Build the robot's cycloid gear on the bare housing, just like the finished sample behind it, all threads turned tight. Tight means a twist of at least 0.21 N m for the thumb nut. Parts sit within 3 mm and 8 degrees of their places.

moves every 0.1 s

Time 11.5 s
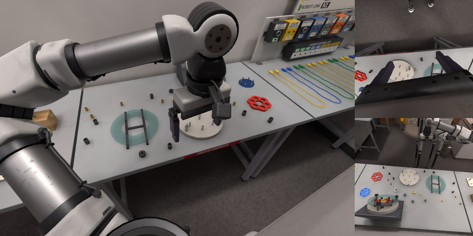C546 R512578316499600500410500456110e427539295 E474545

hold
B500499500
B502495499
B503489497
B505483495
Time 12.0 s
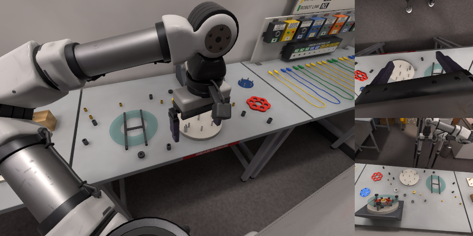C545 R512578316500600500410500456110e427539296 E474545

B506478493
B508473492
B509469492
B511465491
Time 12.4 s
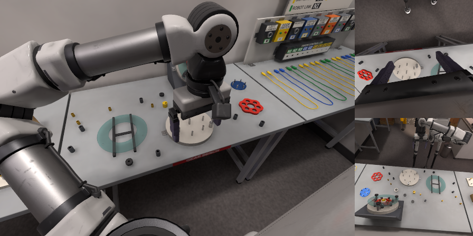C545 R512578316500600500410500456110e429539297 E474545

B512461489
B512458488
B512457488
B513456488
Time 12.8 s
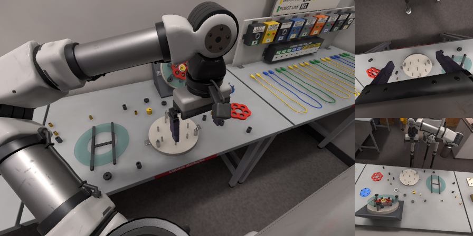C546 R512578316499600500410500456110e427539295 E474545

B514455487
B514454487
B513454487
B512456488
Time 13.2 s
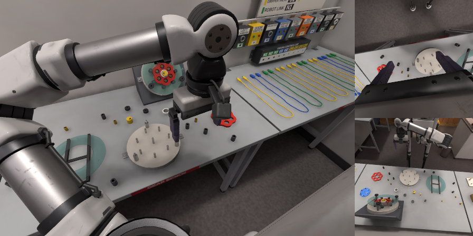C546 R512578316499600500410500456110e427539295 E474545

B512459488
B511462489
B510465490
B509469492
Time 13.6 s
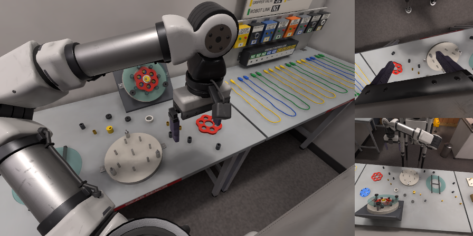C546 R512578316499600500410499456110e427539295 E474545

B508473493
B507478494
B505483495
B504489497
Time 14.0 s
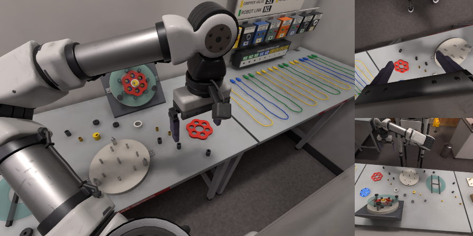C546 R512578316499600500410499456110e427539295 E474545

B502494498
hold
hold
hold
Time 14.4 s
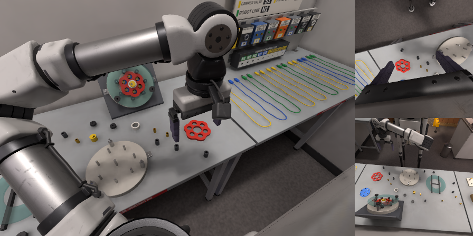C546 R512578316499600500410500456110e427539295 E474545

E512502
E538507
E570512
E594516
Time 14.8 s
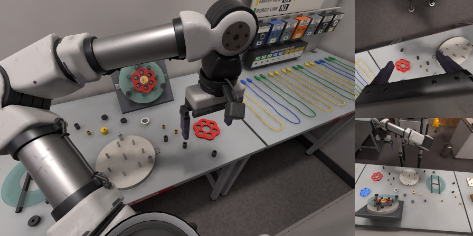C546 R518578315499600500407500462110e432539301 E478546

E599517
E582514
hold
hold
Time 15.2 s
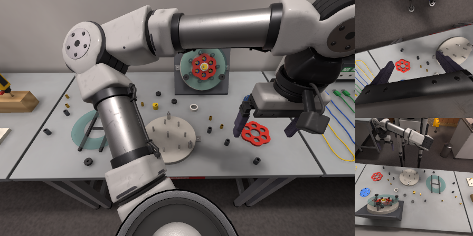C550 R550576303500600500400500501110e465537323 E501550

hold
hold
hold
hold
hold
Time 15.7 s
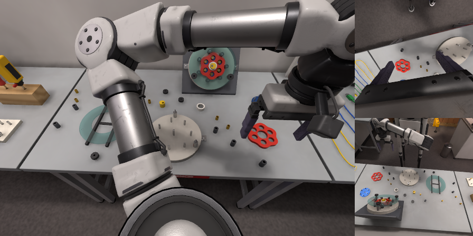C550 R552576301500600500400500504110e468537324 E503550

R504503507500502500500
R509507516500504500500
R515512526500504500500
R518515532500504500500
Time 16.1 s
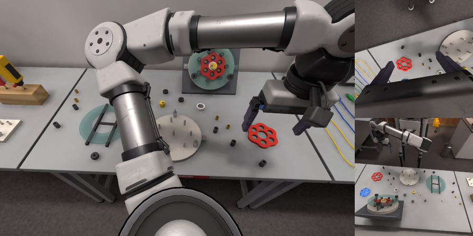C550 R556580309499600500400499509110e470540326 E503550

R522517539500505500500
R524519543500505500500
R526521546501505500500
R526521546501504499500
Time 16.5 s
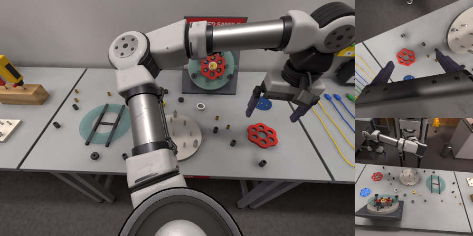C550 R566587326499600500401499516110e478546331 E503550

R526520546501504499500
R526520546500505500500
R526520546501505500500
R526521546501504499500
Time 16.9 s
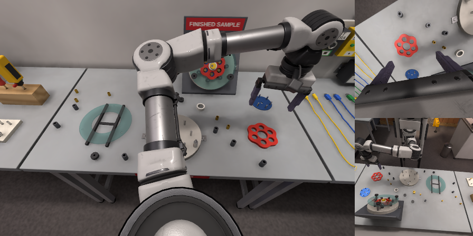C550 R576595345499600500403499522110e488552335 E503550

R526520545501504499500
R526520546501505500500
R526520546501505500500
R526521546501505499500
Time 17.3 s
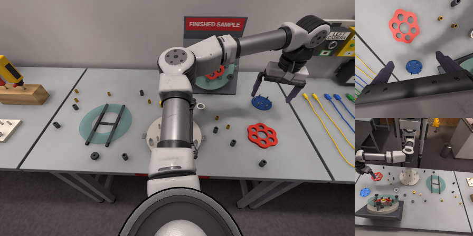C550 R587604363499600500404499529110e500557337 E503550

R526521545501504499500
R526521545501504499500
R524524542501505500500
R521527537501505500500
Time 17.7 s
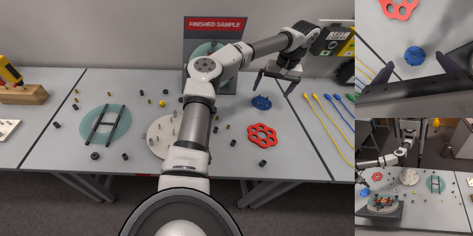C550 R596613381499600499406500535110e517563337 E503550

R515528526501505499500
R509526516501504499500
R504519508
R502512504
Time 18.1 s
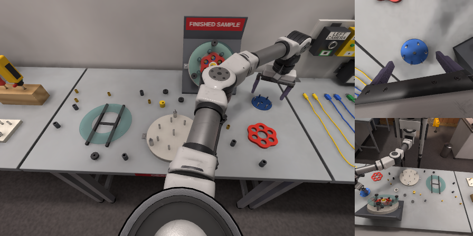C550 R600622387500600500408500539110e526568335 E503550

R501505501
hold
R500500500
hold
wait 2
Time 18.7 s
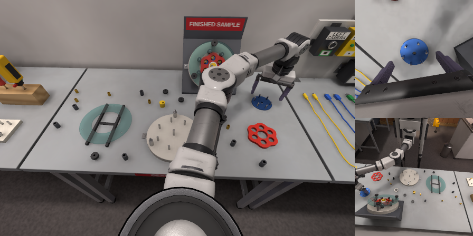C550 R600623387500600500408500539110e526569335 E503550

R500507501500500500486
R500515503
R500521502
R500521501
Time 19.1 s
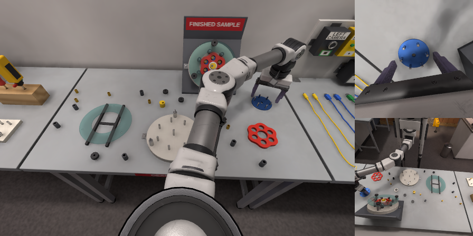C550 R600629387500600500408500539096e526571335 E503550

R500516500
R500509500
R500504500
hold
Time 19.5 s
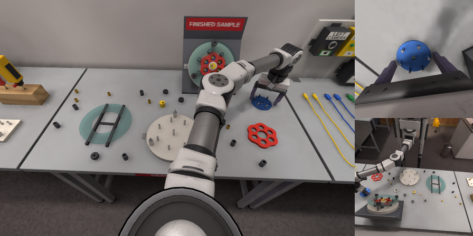C550 R600633388500600500408500539096e526574335 E503550

hold
R500499500500501500460
R500499500500501500460
R500500500500500500460
R500500500500500500460
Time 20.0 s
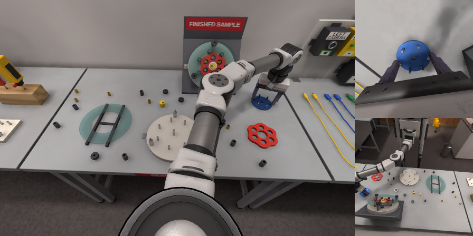C550 R600633388500600500408500540079e526574335 E503550

R500500500500500500490
R500500500500500500490
R500500500500500500490
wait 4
R500491500
R499481500
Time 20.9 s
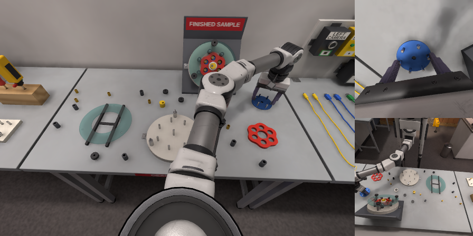C550 R600631388500600500408500540078e526573335 E503550

R497468499
R493462496
R482461491
R469466486499501500500
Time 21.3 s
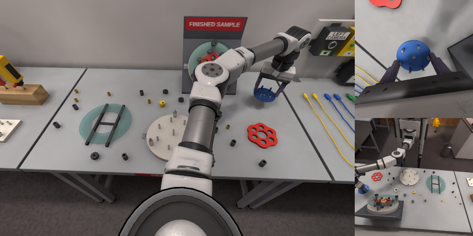C550 R595616385500600501408500540078e521566336 E503550

R457478482499502500500
R452490479499502500500
R449498477499502500500
R449499477499502500500
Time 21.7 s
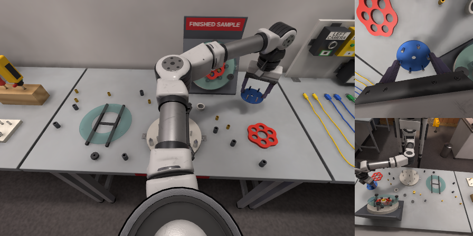C550 R576612376501600500409500543078e498563338 E503550

R449499477500502500500
R449500477500502500500
R449500477499502501500
R449500477499502501500
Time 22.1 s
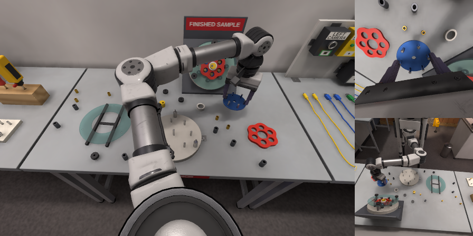C550 R555612367500600501411500545078e475562334 E503550

R450500477499502500500
R449500477499502500500
R449500477499502500500
R449500478500502500500
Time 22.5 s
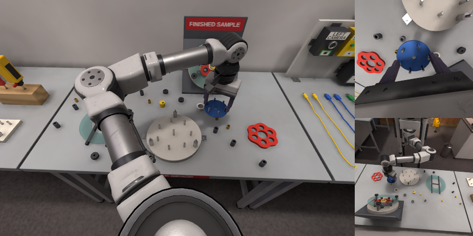C550 R535612358500600501412500547078e454563325 E503550

R449500477500503500500
R449500477
R450500477499502500500
R450500478499502500500
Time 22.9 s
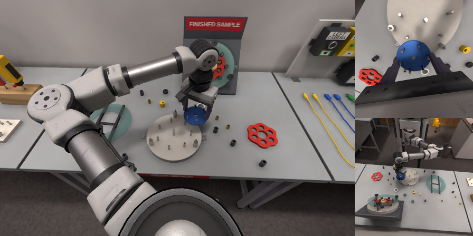C550 R514612348500600500414500550078e436564311 E503550

R452502479499502500500
R456504480500502500500
R466508484500502501500
R476510489500502501500
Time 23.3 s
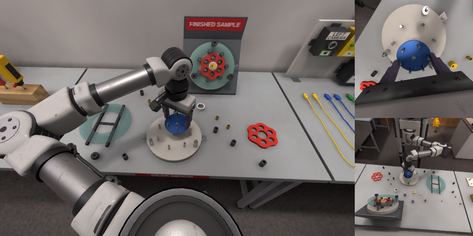C550 R498615341500600501415500553078e423568294 E503550

R487510494
R494508498
hold
R500501500
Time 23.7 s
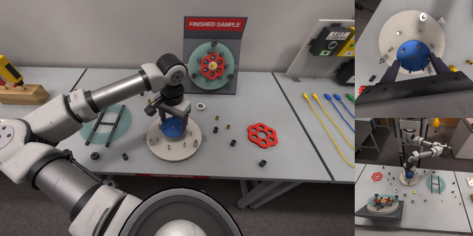C550 R496617340500600500415500553078e421570291 E503550

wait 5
R500500499
R501502498
R501504497
R502505496499501499500
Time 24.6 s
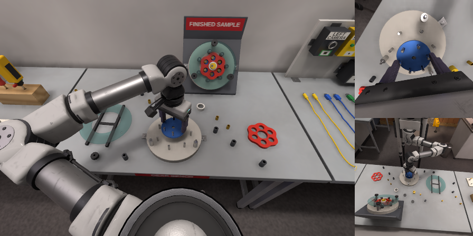C550 R496618339500600500415500553078e421570291 E503550

R501505497
R501505499
R500505500
R500505500
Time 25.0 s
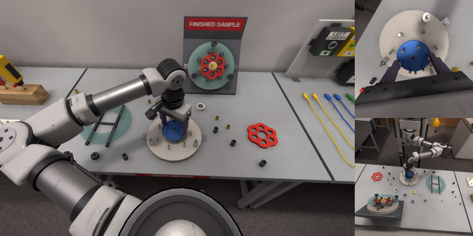C550 R497621338501600499416501554078e421572290 E503550

R500506500
R500506500
R500506500
R500505500
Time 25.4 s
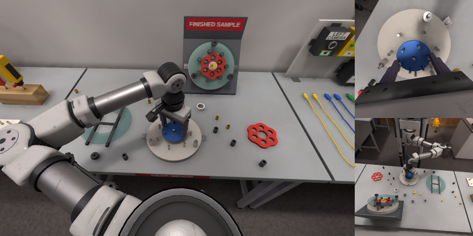C550 R496623338501600499416501554078e421573290 E503550

R500505500
R500506500
R500506500
R500506500
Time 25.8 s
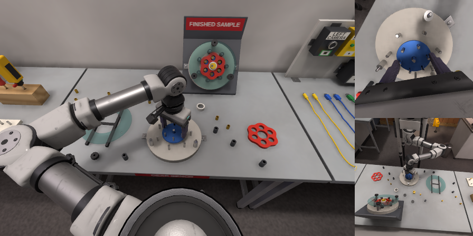C550 R496626338501600499416501554078e421574290 E503550

R500505500
R500505500
R500504500
hold
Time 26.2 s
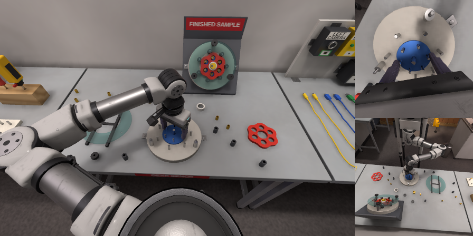C550 R497628338501600499416501554078e421575290 E503550

hold
R500501500500500500510
R500501500500500500507
hold
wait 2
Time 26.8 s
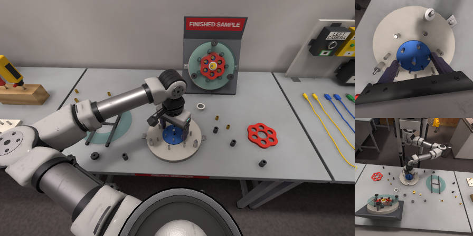C550 R497628338500600500416500554085e421575290 E503550

hold
R500497500
R501490500
R504481500
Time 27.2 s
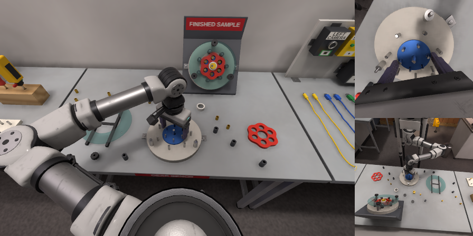C550 R497626338501600500416501554085e421574290 E503550

R514474499e508488513
R525473499500500500473e513488522
R539479498500501500500
R549488498500502500500
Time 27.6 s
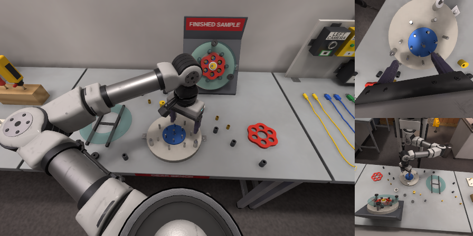C550 R506617338501600500416501554085e426569298 E503550

R555496497500503500500
R556499497500503500500
R556500497
R555500498500502500500
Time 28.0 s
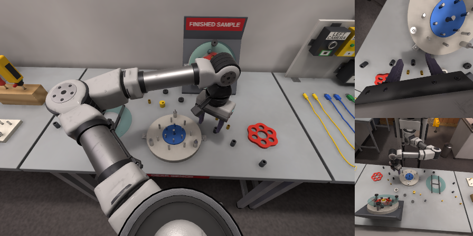C550 R531615337500600500418500557058e442565316 E503550

R555500498500503499500
R555500498500503499500
R555500497500503499500
R555500497500503500500
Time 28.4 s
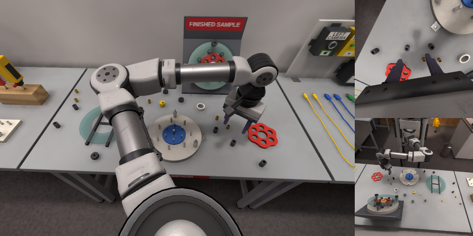C550 R554616336500600499421501561058e461563329 E503550

R556500497
R556500497501502500500
R555501497501503499500
R553503498500503499500
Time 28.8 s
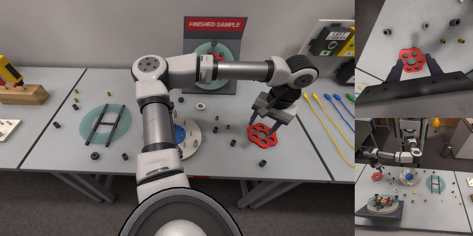C550 R576616335500600500423500564058e484562337 E503550

R550510498500503499500
R543518498500503500500
R528525499
R515525500500502500500
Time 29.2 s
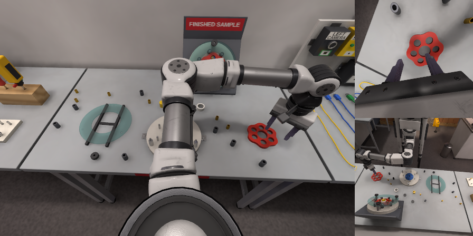C550 R591623335499600499425500566058e501565339 E503550

R505519500
R502512499501501499500
R500506500
hold
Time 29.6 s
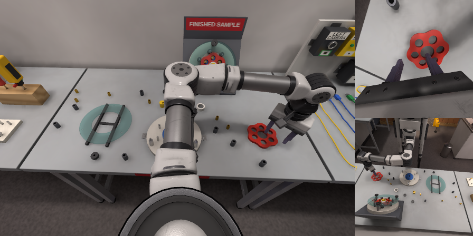C550 R592628335500600500426500567058e503568339 E503550

hold
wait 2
R499506500
R499513500
R499517500
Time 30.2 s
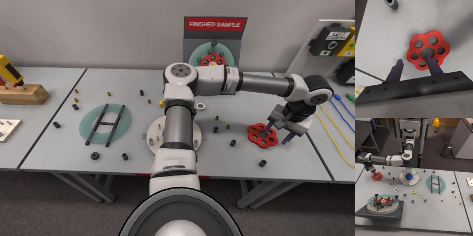C550 R592630335500600500426500567058e502569339 E503550

R500516500
R500511500
R500507499
hold
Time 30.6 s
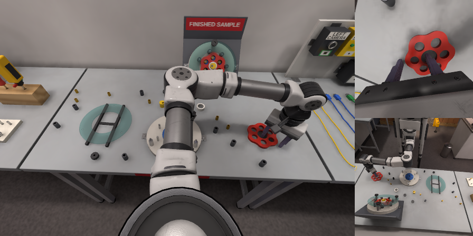C550 R592635334500600500426500567058e502571339 E503550

hold
hold
R500500501500500500460
R500500501500500500460
R500500500500500500460
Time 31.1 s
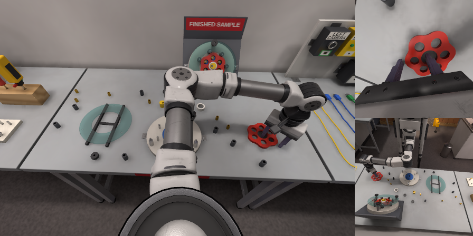C550 R592635335500600500426500567058e502571339 E503550

hold
R500500500500500500460
R500500500500500500460
R500500500500500500490
R500500500500500500490
R500500500500500500490
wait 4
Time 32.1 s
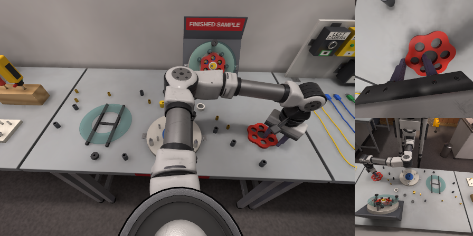C550 R592635334500600500426500567043e502571339 E503550

R500490500
R500479500
R497467500
R490461500
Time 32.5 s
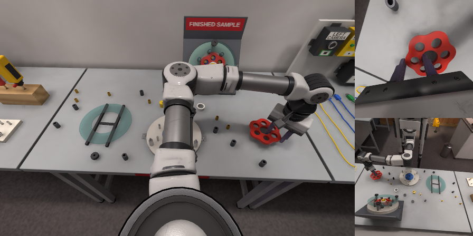C550 R591626334500600500426500567043e502568339 E503550

R475461500500499500500
R461468500499498500500e462487496
R449481499499497500500e452496494
R443492499500497501500
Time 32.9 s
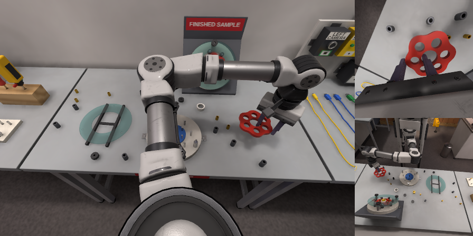C550 R575615334501600500424501565043e488562337 E503550

R441499499500497501500
R440500500500497501500
R440500500499497500500
R441500499499497500500
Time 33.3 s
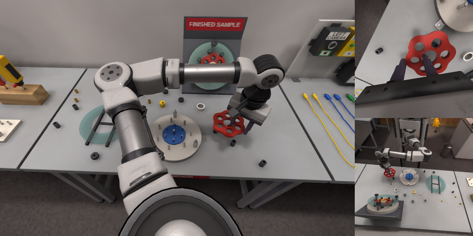C550 R550615334501600500421501561043e464563330 E503550

R441501499500497500500
R441500499500497501500
R440500500500497501500
R441501500500497501500
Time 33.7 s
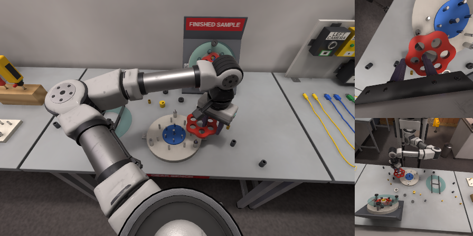C550 R526615333501600500419500558043e441565316 E503550

R445503499500497500500
R450505499500497500500
R461510500500496501500
R473514500
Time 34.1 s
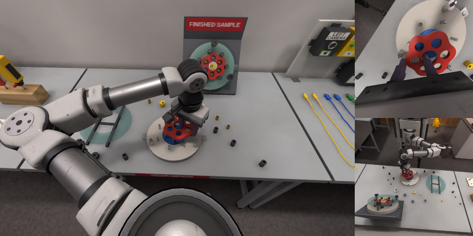C550 R508618333501600500416500554043e426569299 E503550

R486513500500498501500
R494509500
R499504500
hold
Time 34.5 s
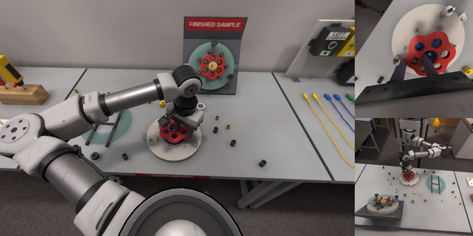C550 R506621333500600500415500553043e424571296 E503550

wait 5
R500501500
R500502500
R500503500
R499504500
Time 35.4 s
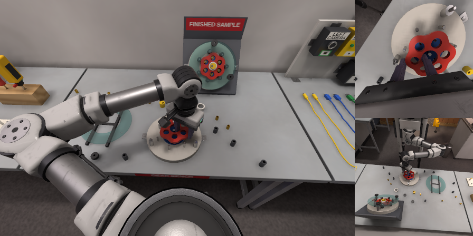C550 R506622333500600500415500553043e424572296 E503550

R499505500
R500506500
R501506500
R501506500
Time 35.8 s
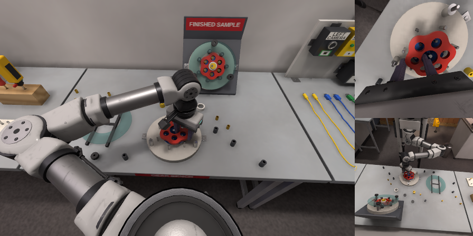C550 R505624333500600500415500553043e424573296 E503550

R500506500
R500506500
R500506500
R500506500
